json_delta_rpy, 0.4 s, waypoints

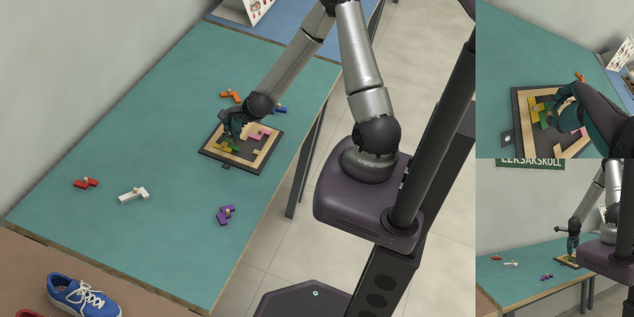R 475 -142 52, -3 1 -100, 75 -66 -3, 19, tips 15 30 125, 24 63 125, 6 64 126, -10 41 65, -22 39 58. Base. Camera 37 1152 1256, 22 -69 -69, -91 -39 11

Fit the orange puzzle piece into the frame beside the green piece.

{"arm": {"position": {"x": 46.0, "y": -97.4, "z": 26.5}, "rotation": {"roll": 0.0, "pitch": -0.9, "yaw": 23.6}, "grip": 0.19, "thumb": {"thumb_x": 0.1, "thumb_y": 0.8, "thumb_z": 0.0}, "index": {"index_x": 0.1, "index_y": 0.7, "index_z": 0.1}, "middle": {"middle_x": 0.0, "middle_y": 0.6, "middle_z": 0.1}, "ring": {"ring_x": 0.0, "ring_y": -1.0, "ring_z": 1.0}, "little": {"little_x": 0.2, "little_y": 0.1, "little_z": 0.3}}, "base": {"forward": 0.0, "left": -0.1, "turn_left": 0.0}}
